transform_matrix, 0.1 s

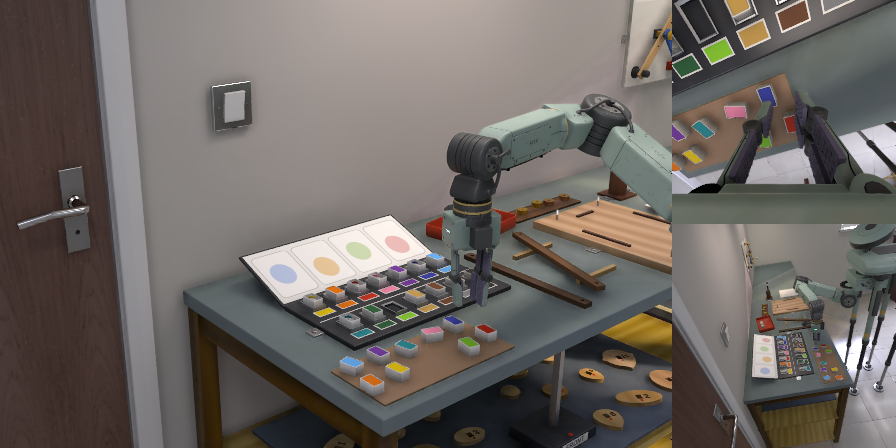R 510 305 59, 0 -1 -100, -28 -96 1, 27. Base. Camera -503 1251 685, 78 -52 -34, -56 -83 -1
matrix: 0.960 -0.278 0.001 0.510 -0.278 -0.960 -0.007 0.305 0.003 0.006 -1.000 0.059; gripper: 0.027
base: 0.000 0.000 0.000

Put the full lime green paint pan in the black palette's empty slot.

matrix: 0.983 -0.185 0.000 0.469 -0.185 -0.983 0.002 0.339 0.000 -0.002 -1.000 0.057
